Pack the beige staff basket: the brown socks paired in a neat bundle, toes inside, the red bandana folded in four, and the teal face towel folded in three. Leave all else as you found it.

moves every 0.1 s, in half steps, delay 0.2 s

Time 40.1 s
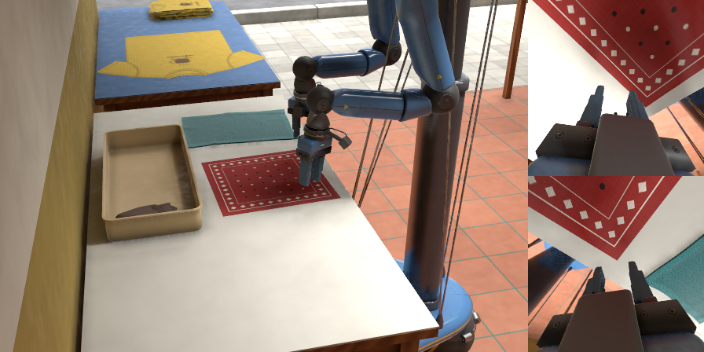C529 R528727719500600500413500550042e598668759 L530722633490599495565511575040e613664643

L572518516507480490500
L550512511505486493500
L525506507
L507502503501498498500
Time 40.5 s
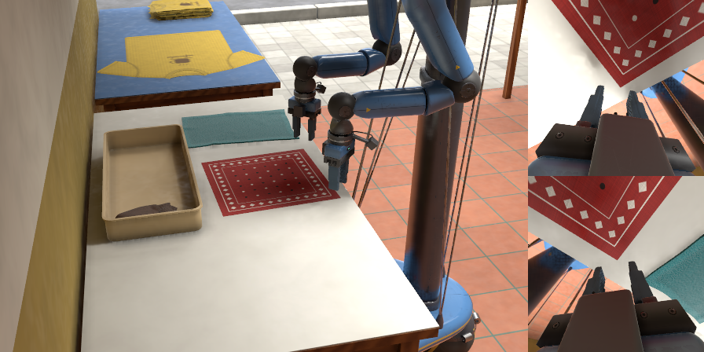C529 R528727719500600500413500550042e598668759 L548727637499600499551501586040e626657645

hold
hold
R497514501 L498516499500500500503
R497530501 L498530499
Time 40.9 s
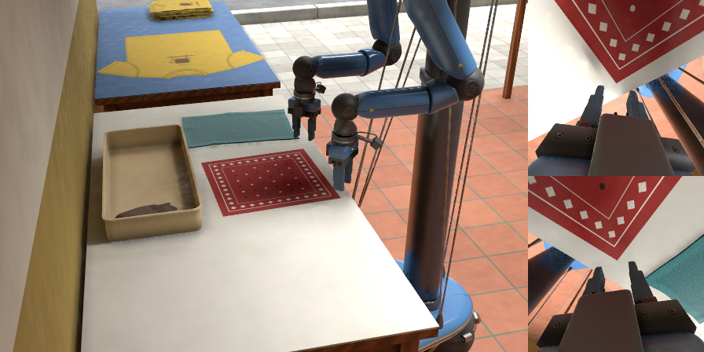C529 R528727719500600500413500550042e598668759 L550727637500600500550500587040e629656645

R496536500 L497536501
R496536500 L497536501
R497530501 L497530501
R500520500 L500520500
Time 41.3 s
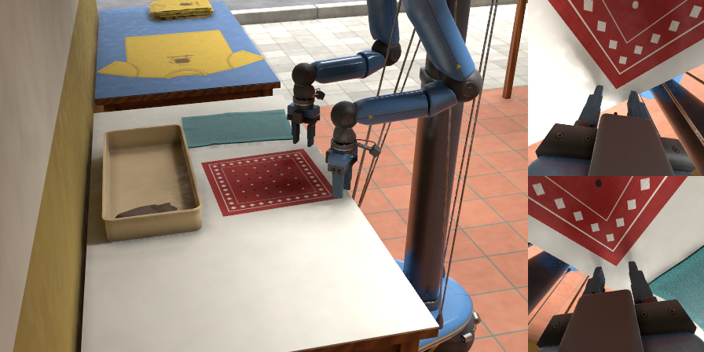C529 R527734719500600500413500550042e597668758 L550734637500600500550500587043e627656645

R500510500 L502510501
hold
L500504500
hold
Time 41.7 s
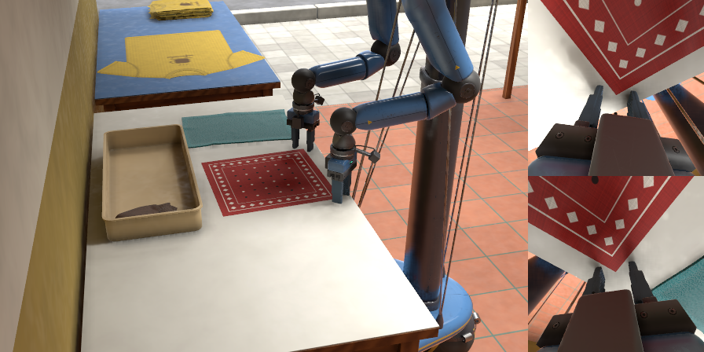C529 R527737719500600500413500550042e597668758 L549737637500600500550500587043e626657644

hold
R506502496 L504504506500500500500
R511502494 L508504512
R514502493 L509504515
R514502493 L510504513
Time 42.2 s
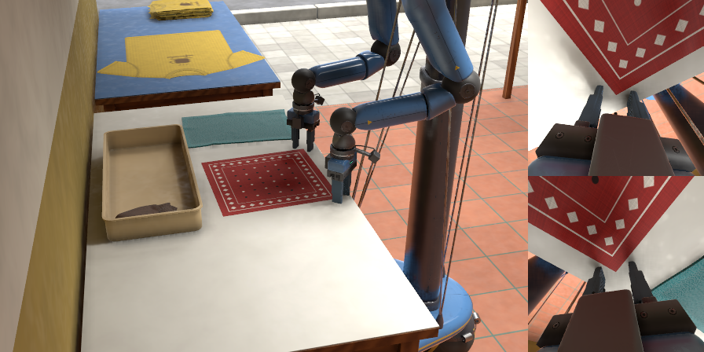C529 R527737719500600500413500550041e597669758 L549737638500600500550500587042e626657644

hold
hold
hold
R504502500501500498460 L505504504500500500460
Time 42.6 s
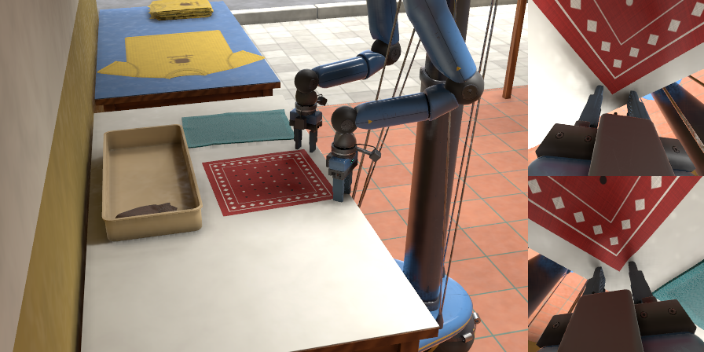C529 R529737718499600500413499550041e597668759 L550737639500600500550500587042e627656641

R504502500501500498460 L505504504500500500460
R504502502500500500460 L503504503503500499460
hold
L502504501500500500470
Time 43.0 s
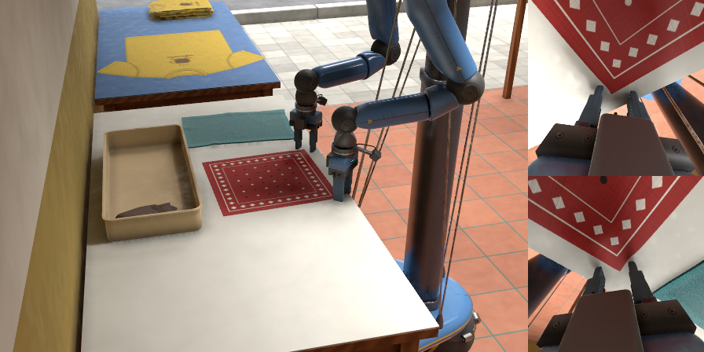C529 R529737718500600500413500550041e597668759 L551737640500600500550500587037e628656640

R500502500
hold
hold
hold
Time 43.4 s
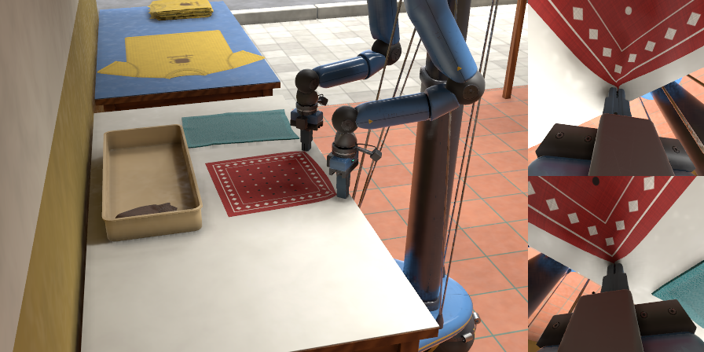C529 R530737718500600500413500550001e597668759 L551737640500600500550500587002e628656640

hold
hold
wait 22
R488486497499500502500 L492488499499500502500
R479466493498500504500 L480468496500500504500
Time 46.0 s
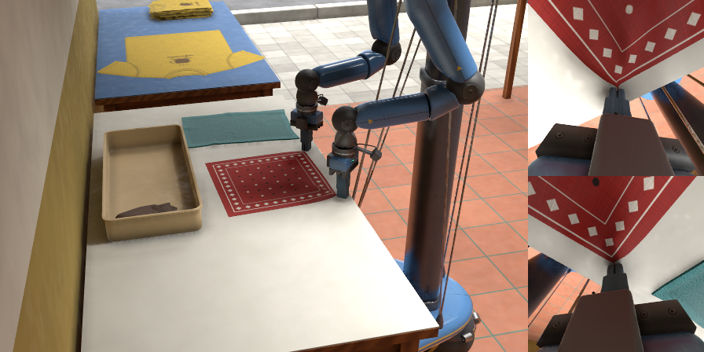C529 R530737718500600500413500550001e597668759 L551737640500600500550500587002e628656640

R467444490497500507500 L467444490499500506500
R459430489498500510500 L459428489498500510500
R451424487497500512500 L452424486495500511500
R445426485497500512500 L446426483495500511500
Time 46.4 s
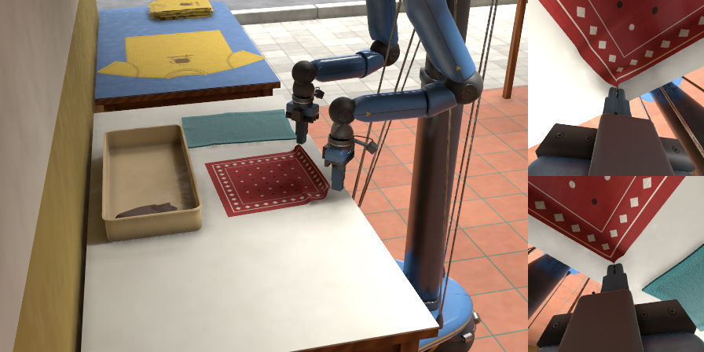C529 R524728716496600499413497550001e596669758 L545728638496600499550503587002e627657642

R436430481496500514500 L438432482496500514500
R431436479496500518500 L430436480496500518500
R424444478496500520500 L423442477496498520500
R421450476494500519500 L421450476494500519500
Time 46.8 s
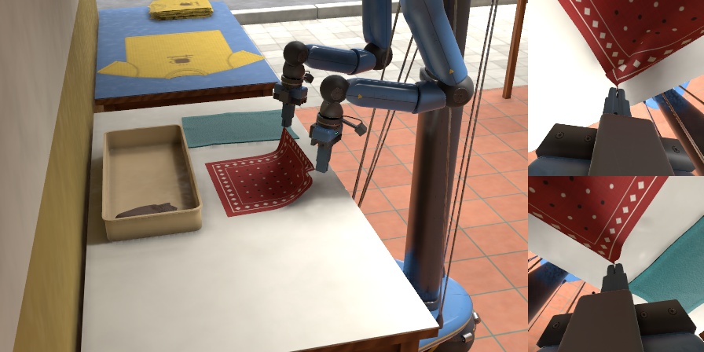C529 R511712713486599496414490550001e589670754 L533712635485599497549510586002e622660643

R417464475495500515500 L416464477495500517500
R413480475497500512500 L413480475496500514500
R413502475499500508500 L413502475
R417522475499500502500 L415522476
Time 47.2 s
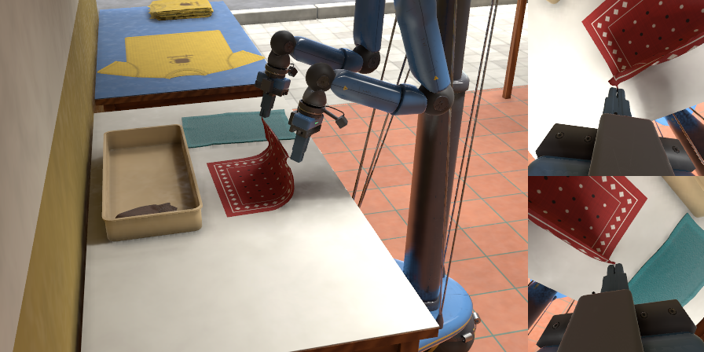C529 R493702707473596492416480551001e578671748 L515702630472596493547520586002e610665644

R423540477502500496500 L421540476500500496500
R428550480503500493500 L428550480501500492500
R433558479501500492500 L432556481503500493500
R436560481501500492500 L434560480503500493500
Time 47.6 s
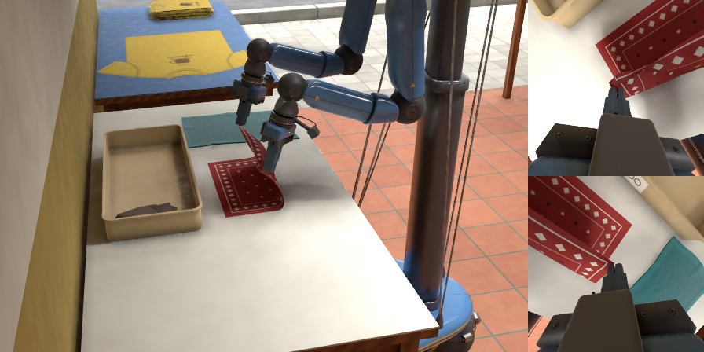C529 R475708702473596493416480550001e564669741 L496709624473596493547519586002e591670642

R440564483504500491500 L440564483501500492500
R442566483501500492500 L444564484501500492500
R448564484501500492500 L447560486501500492500
R455558487503500493500 L454556486501500492500
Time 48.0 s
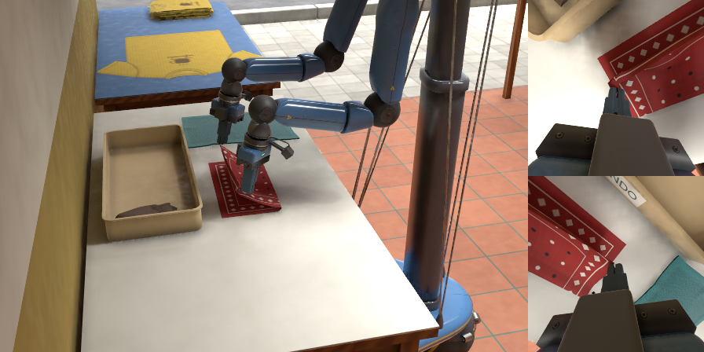C529 R461722698480598495415485550001e548664734 L482723620480598495548514586002e574671639

R465544489502500496500 L464542489
R479528493499500497500 L477528492501500498500
R493514497 L490514498
R500502500500500500500
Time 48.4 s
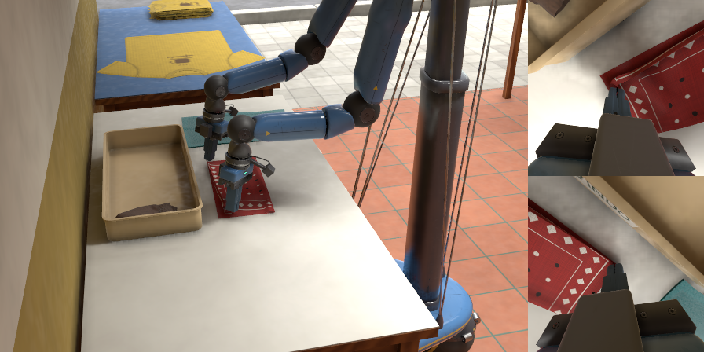C529 R452734695485599496414489550001e533656728 L473734618485599496549511586002e561669636

hold
hold
hold
hold
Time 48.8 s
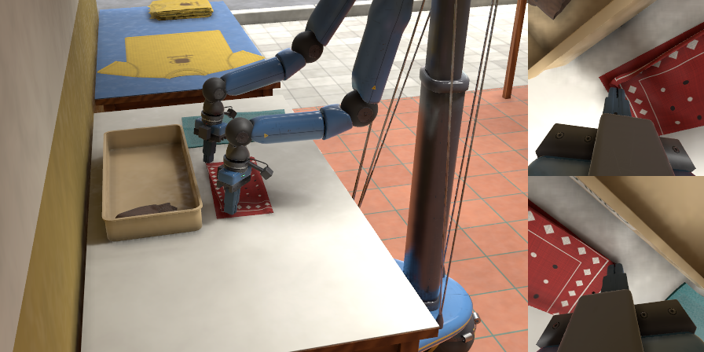C529 R451734695485599496414490550001e530654727 L472735618485599496549511586002e559669636

hold
R500498500500500500535 L502498501501500498534
hold
hold
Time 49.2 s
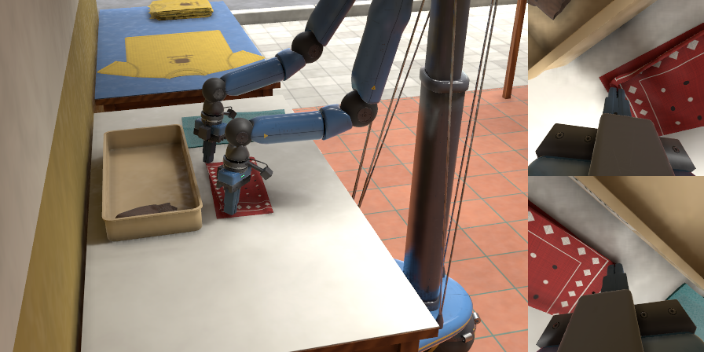C529 R451735695486599496414490550001e531654727 L472735618485599496549511586002e559669636

hold
R500500500
hold
L500500500
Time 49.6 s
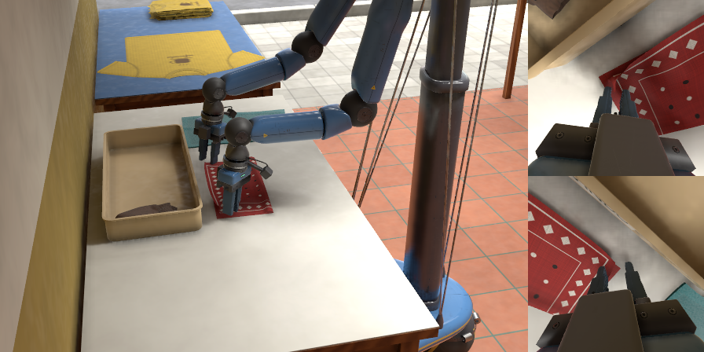C529 R451734695486599496414490550036e530654727 L472735618486599496549510586024e558669636

hold
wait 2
R500498500 L500496500
R496482498 L496482498
R496464500 L496466500500498500500
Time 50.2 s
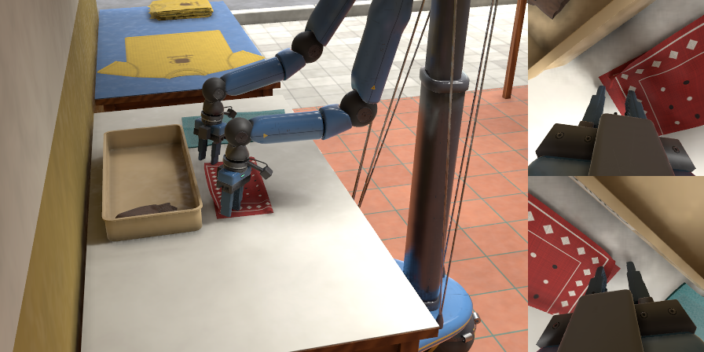C529 R451734695486599496414490550036e530654727 L472735618486599496549510586036e558669636

R506446511500498500500 L500448511500494500500
R521438527502496501500 L508440527501486498500
R538452553502490501500 L509460554504472495500
R552474577503486499500 L506484577505462493500
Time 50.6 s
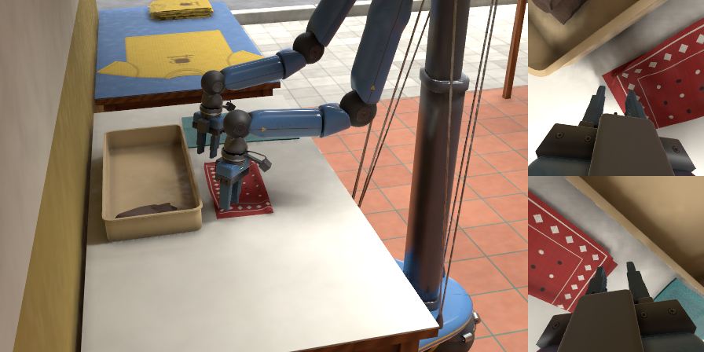C529 R451727696486599496414490549036e533656729 L471728618486599496547510588036e558669636

R558486588504486500500 L502496586505456493500
R556488587504486500500 L502500586505456493500
R556488587504484500500 L505502585506456492500
R558488588504484500500 L505500585508456492500
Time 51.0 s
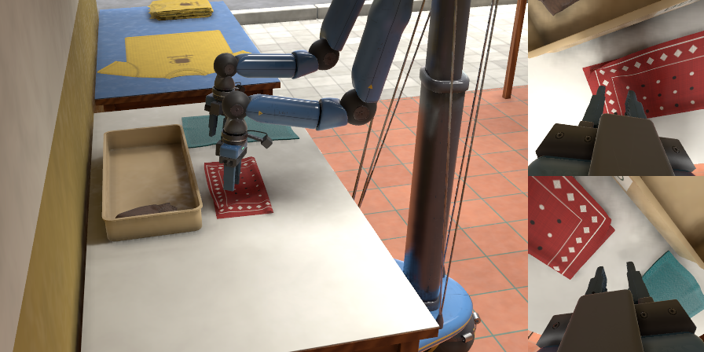C529 R461720710485599496410488541036e546664737 L473722633491599496523506597036e558669639

R558488588504484500500 L504500580507458494500
R556488587504484500500 L504500571505462493500
R557488586504484500500 L502500555504470495500
R557488586504486500500 L501500538503480497500
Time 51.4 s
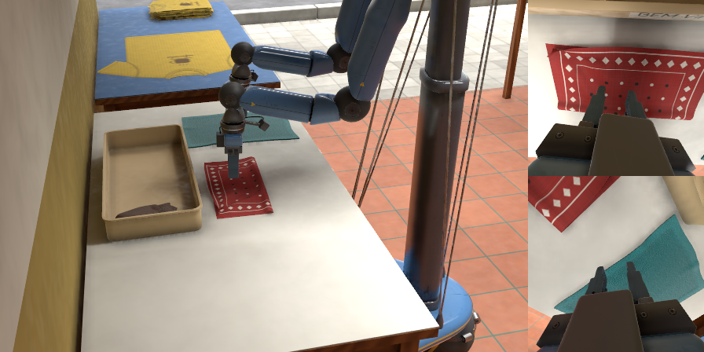C529 R473717730485599497405487530036e560669745 L474723652497600498490502599036e555668643

R556488587504486500500 L501498518503490499500
R556486587504484500500
R557486586504484500500
R555488585504486500500
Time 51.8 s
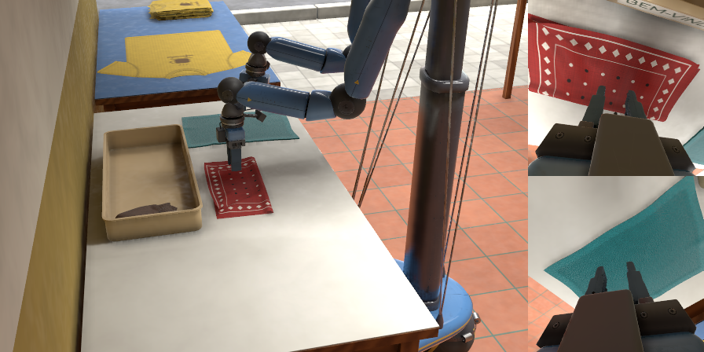C529 R486714749485599498403486518036e573671748 L474722661500600500474500597036e552667645

R552490581504486500500 L500500500
R546490575504486500500
R536492557504490500500
R526494540503494499500 L500500500
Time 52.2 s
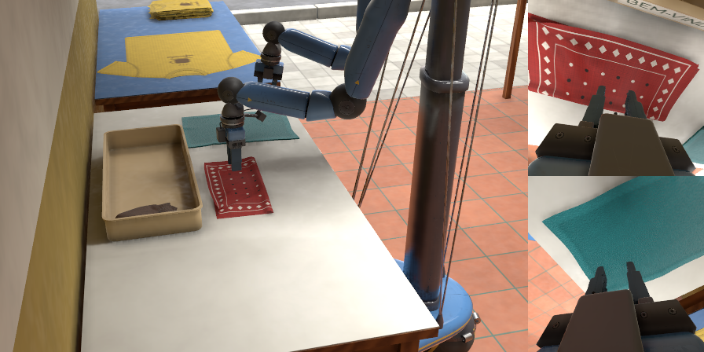C529 R498711767485599499401485506036e582671747 L474722661500600500474500597036e552667645

R513496521
R504500506
hold
hold
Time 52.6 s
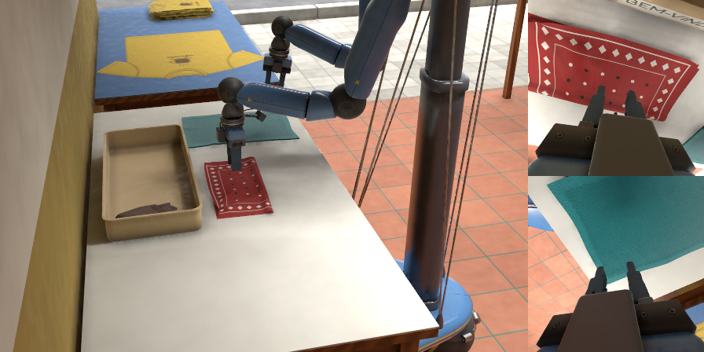C529 R504709777485599499401485501036e584671746 L474723661500600500474500597036e552667645

L502512496500504500530
L501526492500508500500
L501540487500510500500
L502548486500512500500
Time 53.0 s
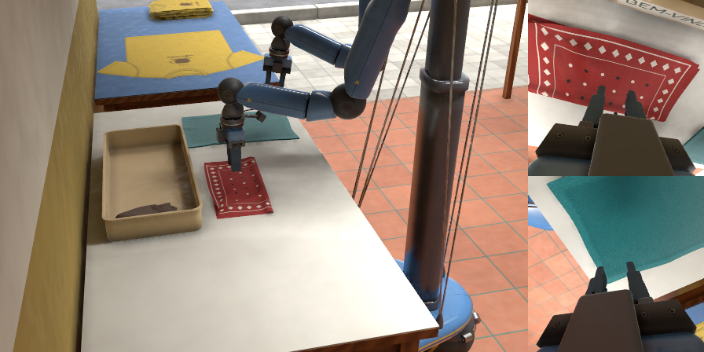C529 R504710777485599500401485501036e584671746 L474724661500600500475500597036e553667645

L500544489500510500500
L501534494500506500500
L499526497
L501518498
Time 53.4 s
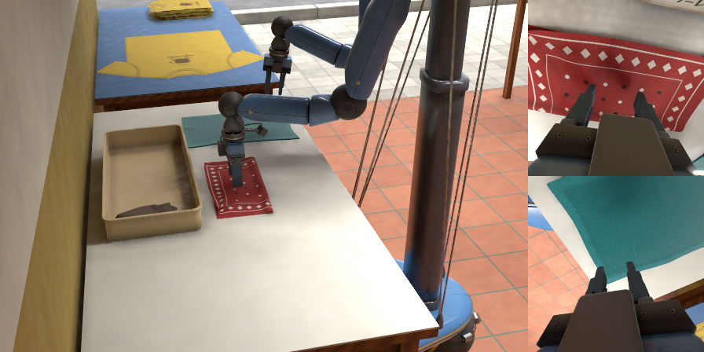C529 R504710777485599500401485501036e584671746 L474733658500600500483500599066e553667644

L500508500
hold
hold
hold
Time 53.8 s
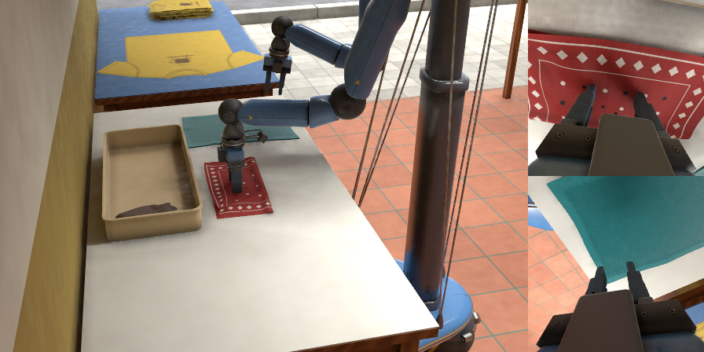C529 R504710777485599500401485501036e584671746 L474737658500600500484500599066e552667644

L502506501500500500490
L502506501500500500490
L503506499500500500490
hold
L500506500500500500490
